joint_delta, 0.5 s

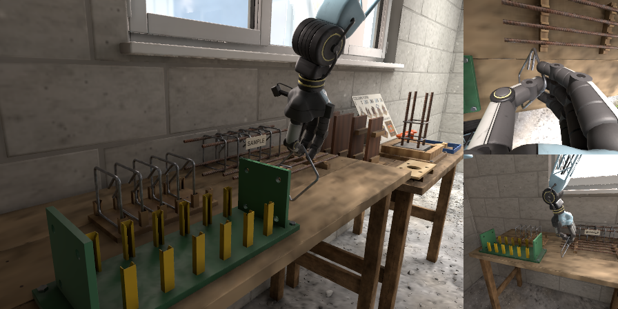R joints 78 77 36 119 40 -45 -15, 471 -413 124, 22 -31 -92, -17 -95 28, 0, tips 0 -4 173, 30 1 176, 0 7 178, -30 2 176. Torso joints 829. Camera 132 344 318, 58 -78 -25, -80 -60 2

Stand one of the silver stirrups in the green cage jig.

R648609491581130370616500t500501500i500501501m500496498r500500499 T501
